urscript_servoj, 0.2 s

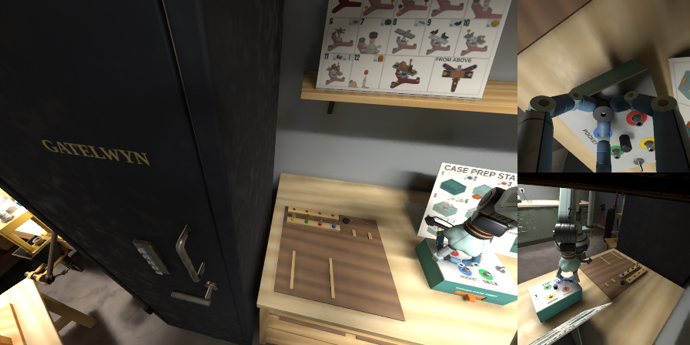R joints 32 38 89 4 49 25, 465 -300 949, -1 0 -100, 51 -86 0, 21, tips 0 -19 132, 16 9 132, -16 9 132. Torso joints 305. Base. Camera 53 227 1567, 74 15 -65, 20 -98 0
servoj([0.5628, 0.6647, 1.5505, 0.0622, 0.8467, 0.4312])
rq_move(218)
set_thumb([0.000, -0.019, 0.132])
set_index([0.016, 0.009, 0.132])
set_middle([-0.016, 0.009, 0.132])
set_torso([0.305])
set_base([0.000, 0.000, 0.0000])

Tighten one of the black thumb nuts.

servoj([0.5653, 0.6614, 1.5544, 0.0689, 0.8445, 0.9075])
rq_move(244)
set_thumb([0.000, -0.014, 0.129])
set_index([0.008, 0.005, 0.127])
set_middle([-0.008, 0.004, 0.126])
